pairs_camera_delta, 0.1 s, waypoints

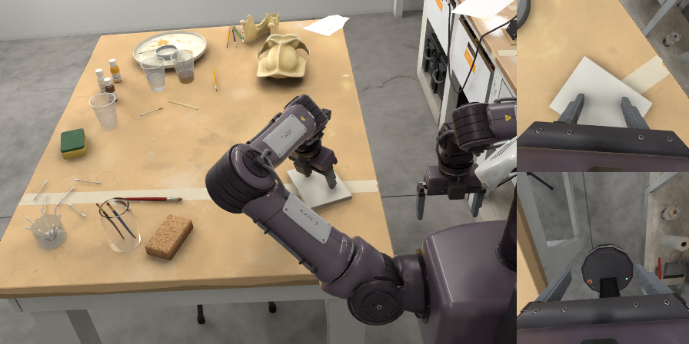R 423 90 1285, 9 77 63, 100 -6 -7, 110. L 150 13 1401, 30 54 78, 75 38 -55, 63. Camera 941, -9 -77 -64

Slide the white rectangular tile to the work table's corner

R: position x=+0 y=+0 z=+1 | L: position x=+13 y=+32 z=-32 rotation rx=-1.7 ry=+2.8 rz=+4.9 grip=+1
